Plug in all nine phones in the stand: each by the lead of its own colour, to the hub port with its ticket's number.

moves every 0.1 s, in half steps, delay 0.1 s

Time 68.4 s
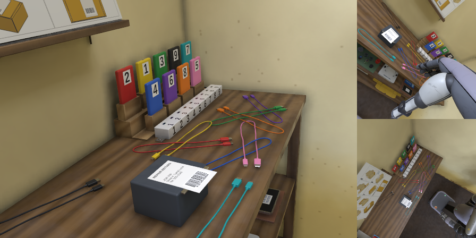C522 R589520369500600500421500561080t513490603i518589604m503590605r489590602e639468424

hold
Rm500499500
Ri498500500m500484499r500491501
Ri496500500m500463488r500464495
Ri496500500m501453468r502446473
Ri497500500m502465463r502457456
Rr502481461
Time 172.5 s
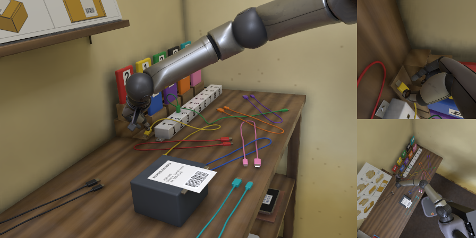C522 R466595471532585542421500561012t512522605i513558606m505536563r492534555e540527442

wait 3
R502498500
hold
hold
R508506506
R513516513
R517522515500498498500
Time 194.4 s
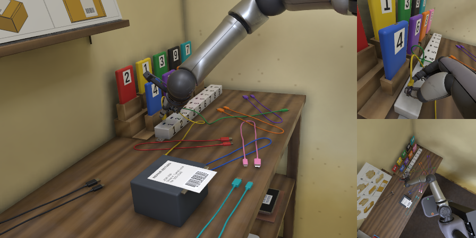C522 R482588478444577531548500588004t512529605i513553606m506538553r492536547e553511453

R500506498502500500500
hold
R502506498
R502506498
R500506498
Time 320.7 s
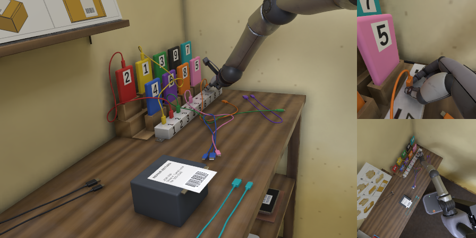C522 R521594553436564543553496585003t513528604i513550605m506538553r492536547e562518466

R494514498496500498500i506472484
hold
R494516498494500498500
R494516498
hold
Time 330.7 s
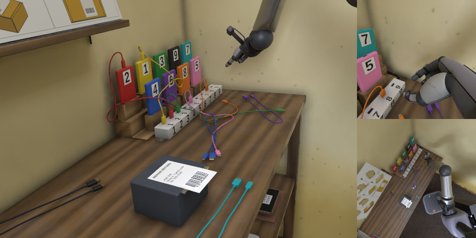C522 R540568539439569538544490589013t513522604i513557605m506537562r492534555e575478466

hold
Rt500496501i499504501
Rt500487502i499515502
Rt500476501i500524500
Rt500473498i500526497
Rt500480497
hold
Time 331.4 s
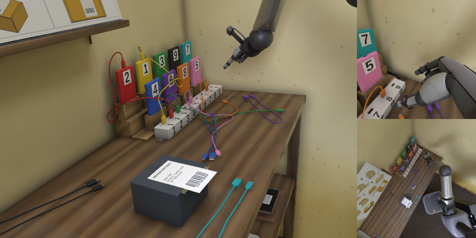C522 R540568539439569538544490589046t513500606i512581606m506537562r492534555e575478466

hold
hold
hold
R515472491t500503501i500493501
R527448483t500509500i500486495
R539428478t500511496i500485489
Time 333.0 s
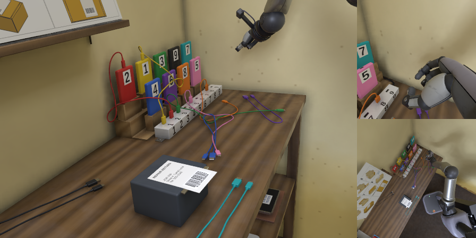C522 R547555535439569538544490589009t515524591i515555592m506537562r492534555e581467460

Rt500500499i500498500 B488492514
Rt501508497i501494497m500500499r500500499 B476484528
R504500504t500502500i499501500m500500501r500500501 B465476541
Ri499503501 B456469552
Ri499505502 B451464559
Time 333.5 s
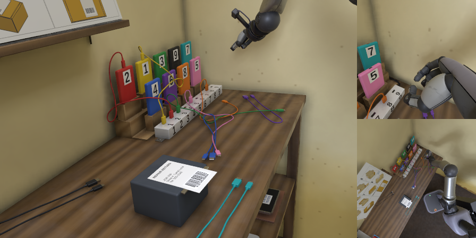C522 R541555537437569534538490592004t515527589i515549590m506537562r492534555e581467466

Rt500499501 B447462563
B447461564
B448463563
B453466557
R498498494 B460472548
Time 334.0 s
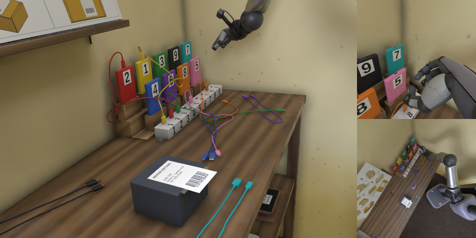C522 R524555545430569519517490598008t514525591i515554592m506537563r492534556e578467483

B469478537
B480486524
B491494511
hold
hold
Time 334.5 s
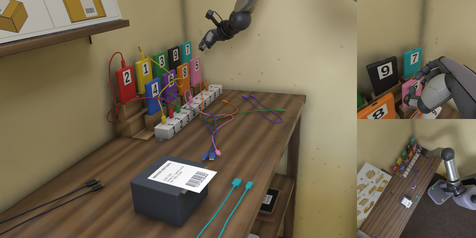C522 R514556548429569511505490599008t514525591i515554592m506537563r492534556e575467492

hold
hold
hold
hold
hold
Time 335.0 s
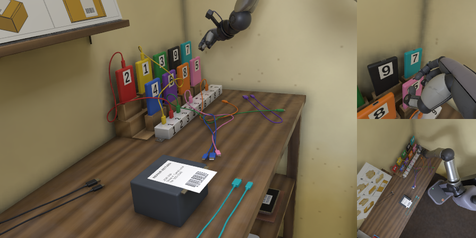C522 R514555547429569511505490599008t514525591i515554592m506537563r492534556e575467492

hold
R500498498502498500500
R496496502504496500500
R492492504508490498500
R486488507514484499500
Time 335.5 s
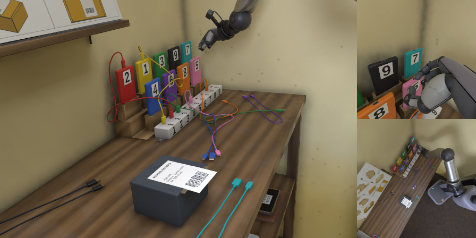C522 R514555547429569511505489599008t514525591i515554592m506537563r492534556e575467492

R482484507520476497500
R477482509526468497500e501512510
R476480507530462496500e501514510
R474480505534456494500e503516512
R474482501536450492500e505520516
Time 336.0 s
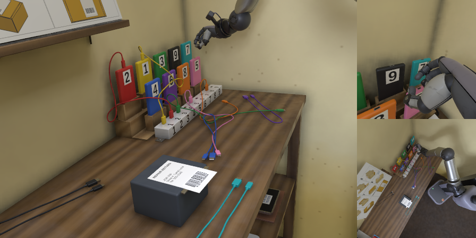C522 R510553549428569508487476596008t514525591i515554592m506537563r492534556e576469494

R474486495539444490500
R477492489541438488500
R481500481543434486500
R489508475545430482500e507528518
R498520468543428480500e507528518
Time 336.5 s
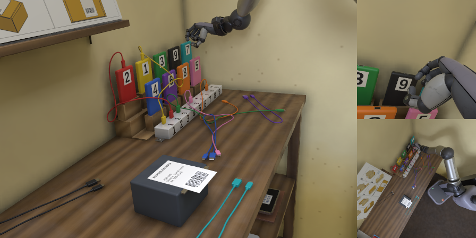C522 R505551548432573500450454574008t514525591i515554592m506537563r492534556e577473497

R510530464541426476500e509530519
R522540461540424472500e507530518
R534548462538424470500e503530516
R546554464534426466500e501528514
R556558471532430464500e499528512
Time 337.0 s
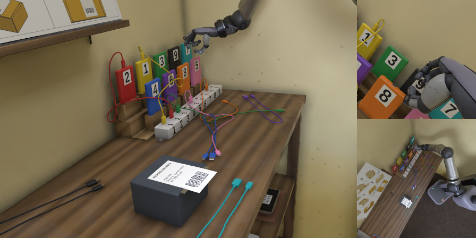C522 R507557541448585491416451523008t514525591i515554592m506537563r492534556e578478501

R565560475528434461500e499526510
R571558484526438461500e499526510
R573552490524442461500e501524510
R572546496520448463500e500522508
R568540500518456467500e498520506
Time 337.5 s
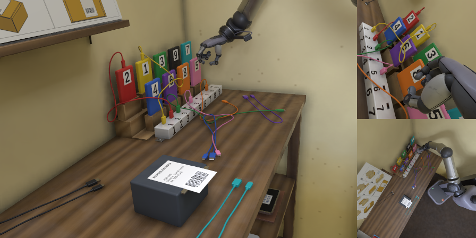C522 R519569538473596491407471477008t514525591i515554592m506537563r492534556e579483503

R560532503516464471500e494516504
R552526505513470475500e496514504
R540518504509478480500e500510502
R528512504507486486500
R514504501502492492500
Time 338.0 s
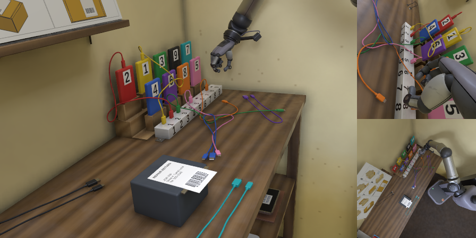C522 R533576539495600498414495449008t514525591i515554592m506537563r492534556e579486504

R506500498
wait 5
R498498496
hold
hold
hold
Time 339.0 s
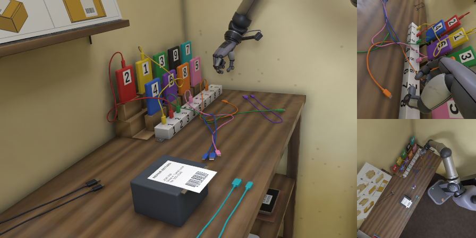C522 R535578539500600500417500445008t514525591i515554592m506537563r492534556e579486504

R498532496
R498568498
R498598498502500500500
R498606498e484590507
R498596496
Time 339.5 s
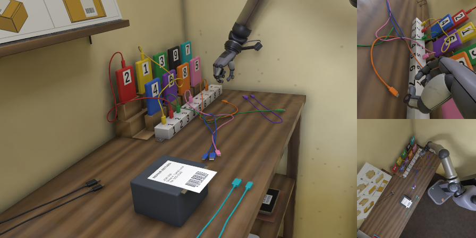C522 R535589539500600499416500445008t514525591i515554592m506537563r492534556e577493505

R500578496
R498548496
hold
hold
R502500498
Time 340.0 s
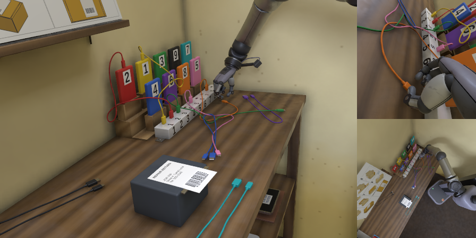C522 R535601539500600500417500445008t514525591i515554592m506537563r492534556e575507505

hold
hold
hold
R500510496
R500522494500498500500
R500526494
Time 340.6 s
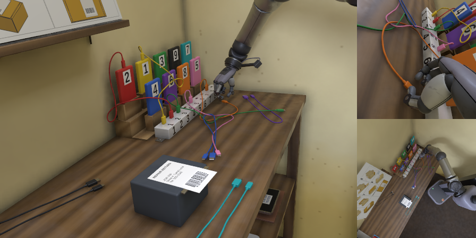C522 R535602539500600500416500445008t514525591i515554592m506537563r492534556e575507505

R500522494
R500514496
R502510498
hold
hold
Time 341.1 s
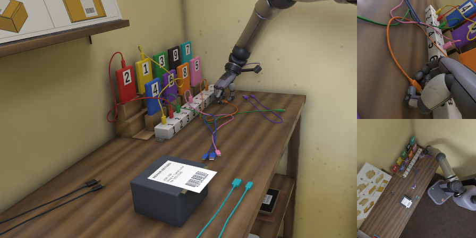C522 R535606539500600500417500444008t514525590i515554591m506537563r492534556e576512505

hold
hold
Rt500504500i500497501
Rt500505500i500496501
hold
Ri500496501
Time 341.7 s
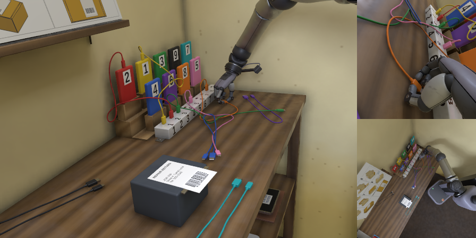C522 R535606539500600500417500444003t514528590i515552591m506537563r492534556e576513505

Rt500497500i500499500
Rt500500499i500498499m500500498r500500498
Ri500498499m500500497
R502496496t501503499i501497500r500500497
R502488496m500500497
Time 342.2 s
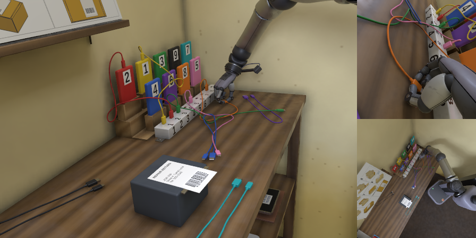C522 R535607539500600500417500444003t514528590i515550590m506537561r492534554e576513505

R500480496m500500497r500500498
R500472496t500503499i500497499r500500498
R500464496i500496498m500500497r500500498
R500462496t500504499r500500498
R500470496m500500498r500500498
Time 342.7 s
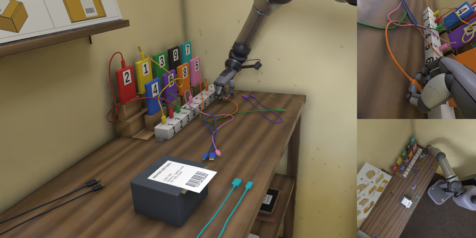C522 R535602539500600500417500444002t515528590i515549591m506537556r492534551e575508505

Rm500500498
Rr500501498
hold
R500496496
hold
hold
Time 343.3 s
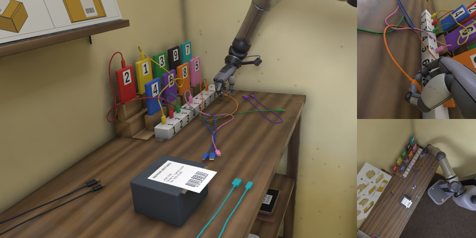C522 R535600539500600500417500444002t515528590i515549591m506537554r492535548e574505505

hold
R500472498498506500500t501507497i501493497m500500501
R498450498494512498500t501512494i502489494e506460500
R494442496488522493500t502513493i503488493m500501500
R490448493482532491500t502514493i503487493m500501499r500501499
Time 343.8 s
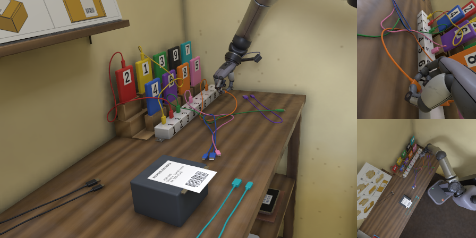C522 R535595539501600498415500448002t515529590i515549591m506537555r492535548e574502505

R488458493478538491500m500501498
R488464495476542491500
R488468495476542493500i503487492
R488470495476544493500
R488470495476544495500
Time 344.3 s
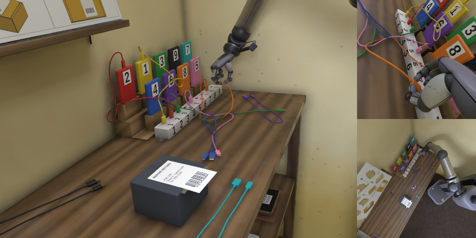C522 R533587538505598483404500472002t515529590i515549592m506538553r492536547e574496504

R490472495476544497500
R490472495474542499500
R490474495474542501500
R490474495474542501500e518484503
R490476495476544503500
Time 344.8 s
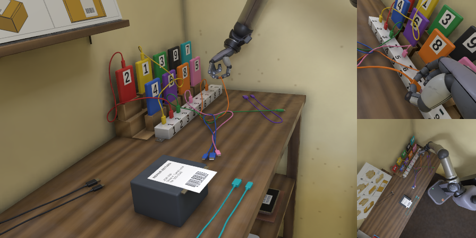C522 R530582537498594465400499503002t515529591i515549592m506538553r492536547e575492504

R490476493476542505500
R492476494476542505500
R492476494476542507500
R492476496475544509500
R492476494477544511500
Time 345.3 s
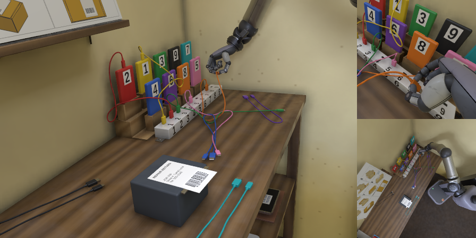C522 R528577536485587453405500530002t515529591i515549592m506538553r492536547e579488505

R494478494477544511500
R494478494479542513500
R494478492479542513500
R492478492481542515500e546486506
R493478490481542517500e552490509
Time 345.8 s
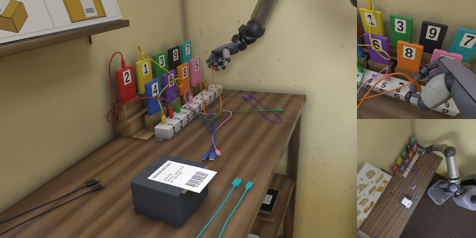C522 R526572535460575448420500560002t515529591i515549592m506538553r492536547e585484505

R492478492481542517500e558494509
R493478490483542519500e556498509
R493480490483544519500e540496504
R493480490485544519500e516490499
R493480490487544521500e498490496
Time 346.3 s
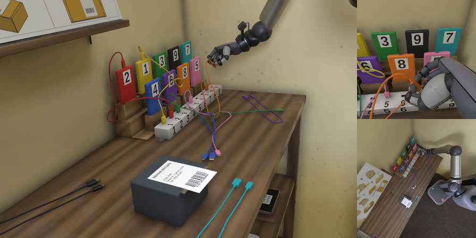C522 R524568534436562455442500581002t515529590i515549592m506538553r492536547e596482507

R490480491489542521500e498492496
R488480491491542524500
R488478491491544524500
R489480489493544524500
R487480489493544524500
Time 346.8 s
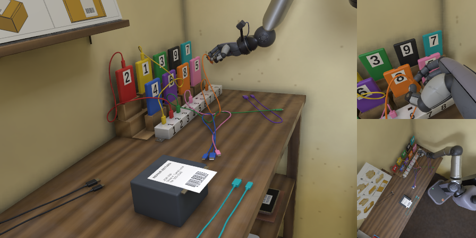C522 R521563533416547473469500595002t515529590i515549592m506538553r492536547e597480506

R485482489495544526500
R484482491497544526500
R484482491499544526500
R482482491501544524500
R478484491503542524500
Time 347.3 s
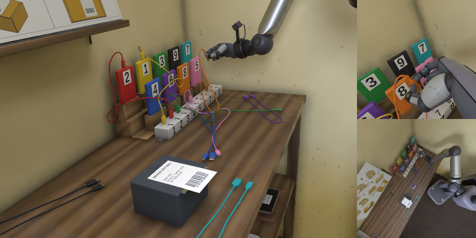C522 R517559533405531499499500600002t515529590i515549592m506538553r492536547e596483507

R474486493503542524500
R470488494505542524500
R468490496505544524500
R466494498507544524500
R462498504509542525500
